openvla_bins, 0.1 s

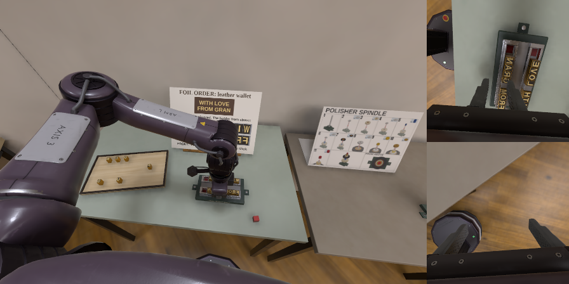R 661 403 402, 0 65 76, 83 43 -37, 110. L 21 182 590, 0 66 75, 7 -75 66, 32. Base. Head 11 49. Camera 654, 0 -66 -75

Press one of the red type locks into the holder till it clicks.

128 128 128 128 128 128 255 144 135 122 128 126 125 74 128 128 128 128 128
